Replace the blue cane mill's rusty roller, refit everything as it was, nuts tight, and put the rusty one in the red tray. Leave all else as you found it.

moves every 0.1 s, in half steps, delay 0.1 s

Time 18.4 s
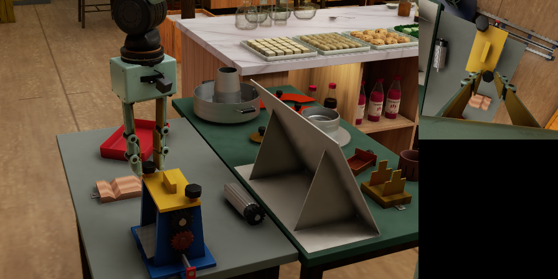C526 R466643509500600500409500458041e539470483

R500500500500582500500
R500500500500582500500
R500500500500580500500
R500500500500580500500
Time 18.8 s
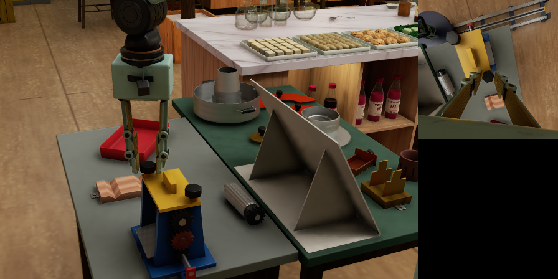C526 R466643509500600500402500517041e539470483

R500500500500580500500
R500500500500580500500
R500500500500582500500
R500500500500582500500
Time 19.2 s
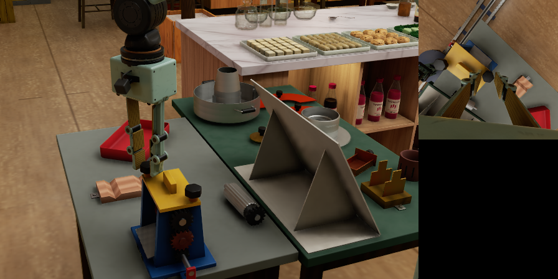C526 R466643509500600500435500576041e539470483

R500500500500580500500
R500500500500556500500
R500500500500524500500
hold
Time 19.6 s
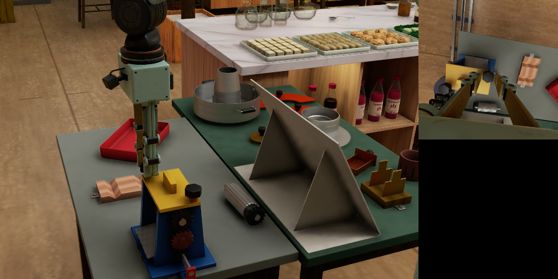C526 R466643509500600500463500593041e539470483

R500500500500498500480
hold
hold
hold
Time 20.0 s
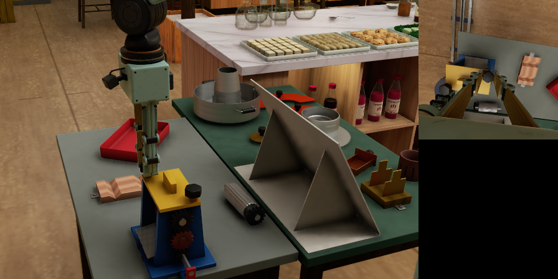C526 R466643509500600500463500593035e539470483

hold
hold
hold
hold
R500500500500468500500
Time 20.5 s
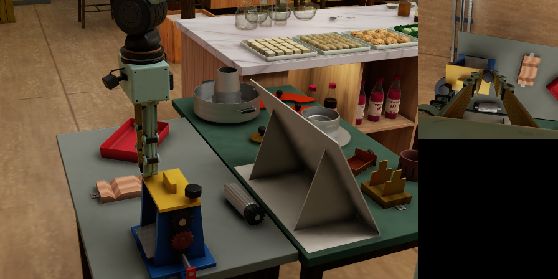C526 R466643509500600500463500593034e539470483

R500500500500434500500
R500500500500418500500
R500500500500418500500
R500500500500418500500
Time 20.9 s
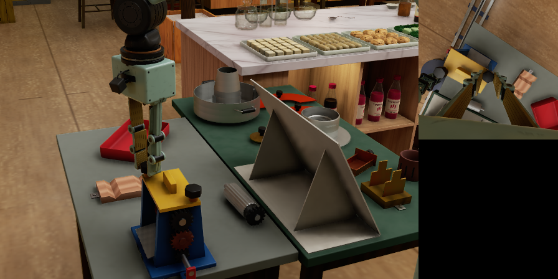C526 R466643509500600500420500560034e539470482

R500500500500420500500
R500500500500420500500
R500500500500418500500
R500500500500418500500
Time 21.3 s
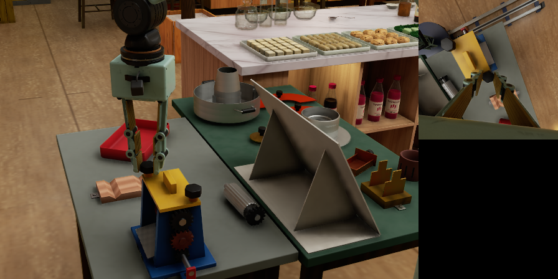C526 R466643509500600500400500496034e539470482

R498500501500420500500
R498500501500420500500
R498500501500418500500
R498500501500418500500
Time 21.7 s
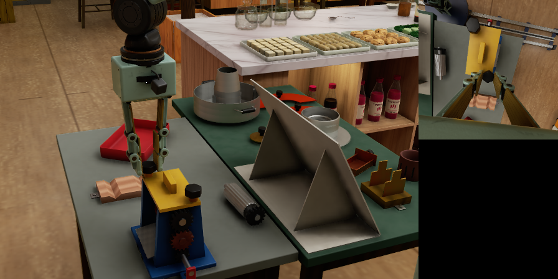C526 R466643509500600500420500440034e539470482

R498500501500418500500
R498500501500420500500
R497500500500420500500
R497500500500418500500
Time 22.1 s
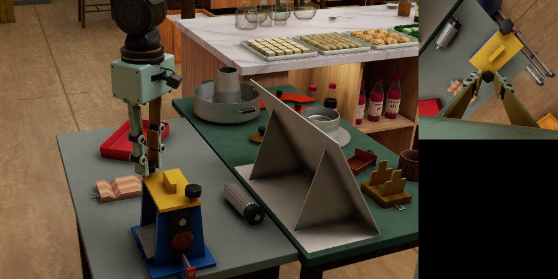C526 R466643509500600500461500408034e539470482

R497500500500418500500
R498500501500420500500
R497500500500420500500
R497500500500420500500
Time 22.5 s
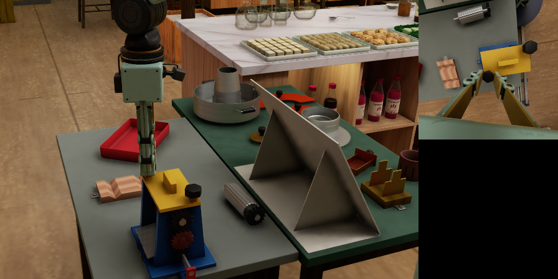C526 R466643509500600500528500404034e539470482

R497500500500420500500
R497500500498418501500
R499500498500418500500
R499500498500418500500
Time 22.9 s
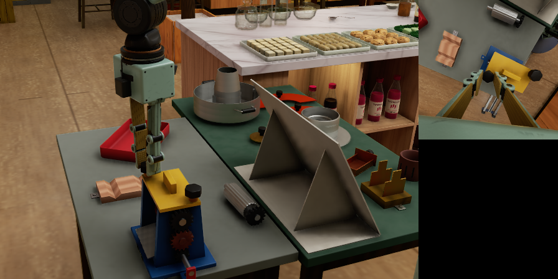C526 R466643509500600501573500432034e539470482

R499500498498418501500
R499500498500420500500
R499500498500420500500
R499500498497420500500
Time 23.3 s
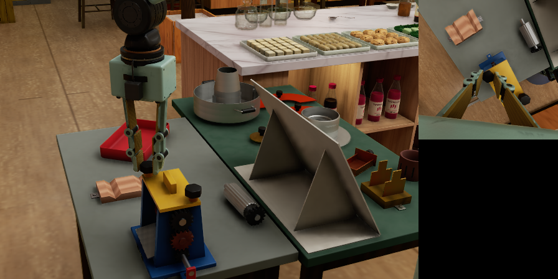C526 R466643509500600501599500486034e540470482

R499500498499418498500
R499500498500418500500
R499500498500420500500
R499500498499420498500
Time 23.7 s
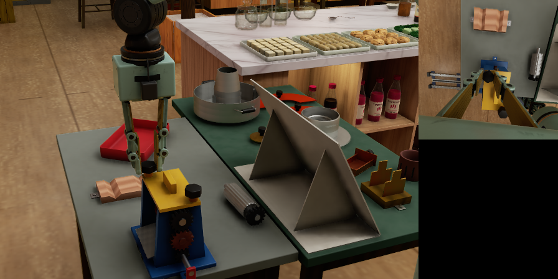C526 R466643509500600500589500545034e540470482

R499500498499418498500
R499500498500424500510
R499500498500450500508
hold
